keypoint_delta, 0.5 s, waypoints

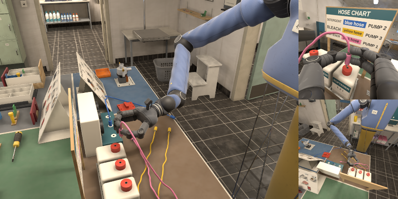R -115 543 715, -73 4 -68, -68 -11 72, 7, tips 0 -16 158, 15 13 160, -15 15 160. Base. Camera 764, 0 49 87, 100 0 0

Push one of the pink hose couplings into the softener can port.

R479514487486490515497493507t500516490i500486493m500485492 B500500500
